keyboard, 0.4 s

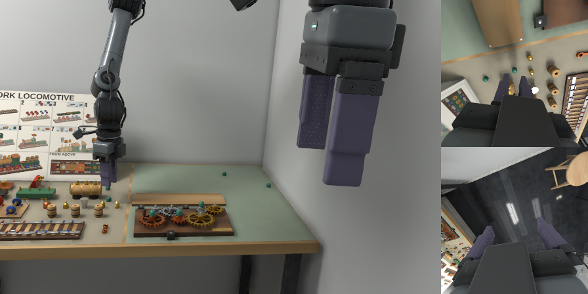R 103 100 355, 0 100 0, 2 0 -100, 94. L -294 447 1115, 0 100 0, -23 0 -97, 24. Base. Camera 514, 2 28 96, 100 -7 0

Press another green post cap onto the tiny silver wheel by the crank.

L> f12
